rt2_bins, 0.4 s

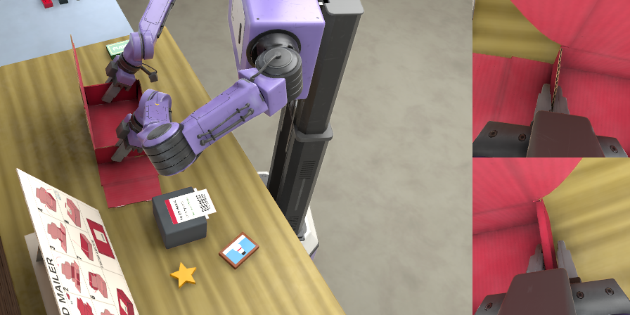R 491 -121 811, 56 9 -82, 16 -99 0, 22. L 457 116 806, 55 9 -83, 17 -99 1, 6. Base. Camera 329 1119 2044, -13 -61 -78, -99 12 7

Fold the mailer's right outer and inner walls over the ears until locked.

0 128 129 130 128 129 128 241 128 128 128 128 128 128 255 128 128 128
